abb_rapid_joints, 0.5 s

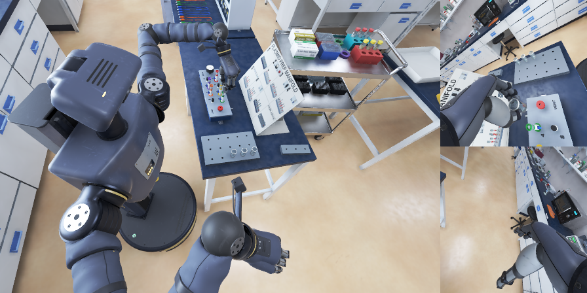R joints 105 53 -70 118 80 -98 62, 484 -201 1110, 0 0 -100, 100 0 0, 96, tips 15 -12 123, 21 106 124, 4 106 125, -13 107 122, -28 104 102. L joints 82 116 -70 114 125 -75 -47, 309 469 1002, 0 0 -100, -71 71 0, 17, tips 15 -30 124, 24 -61 126, 7 -63 125, -11 -43 56, -22 -42 51. Torso joints 614. Base. Camera 349 -263 1663, -1 51 -86, 98 17 9
T_ROB_R: MoveAbsJ [105.1,53.1,-70.1,118.1,79.5,-97.9,62.0], vmax, fine, tool0;
T_ROB_R: g_MoveTo 96.0;
T_ROB_R: Set_thumb [14.9,-12.0,123.1];
T_ROB_R: Set_index [21.1,105.6,124.2];
T_ROB_R: Set_middle [3.9,106.3,125.3];
T_ROB_R: Set_ring [-12.5,106.7,121.6];
T_ROB_R: Set_little [-28.1,104.4,102.2];
T_ROB_L: MoveAbsJ [82.3,116.4,-70.1,114.0,125.3,-74.5,-47.3], vmax, fine, tool0;
T_ROB_L: g_MoveTo 17.2;
T_ROB_L: Set_thumb [15.0,-29.6,124.1];
T_ROB_L: Set_index [23.6,-61.1,125.6];
T_ROB_L: Set_middle [6.6,-62.5,124.8];
T_ROB_L: Set_ring [-10.5,-43.3,55.6];
T_ROB_L: Set_little [-22.1,-42.0,51.0];
Set_torso [613.8];
Set_base [0.0,0.0,0.0];

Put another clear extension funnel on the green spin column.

T_ROB_R: MoveAbsJ [104.6,53.4,-70.3,118.7,79.1,-97.5,62.3], vmax, fine, tool0;
T_ROB_L: MoveAbsJ [84.9,119.5,-74.8,110.6,122.3,-72.5,-46.4], vmax, fine, tool0;
T_ROB_L: g_MoveTo 2.7;
T_ROB_L: Set_thumb [16.1,-40.0,121.5];
T_ROB_L: Set_index [22.6,-55.8,124.1];
T_ROB_L: Set_middle [6.4,-58.4,123.3];
T_ROB_L: Set_ring [-10.3,-42.8,55.7];
T_ROB_L: Set_little [-21.5,-41.5,51.1];
Set_torso [618.6];
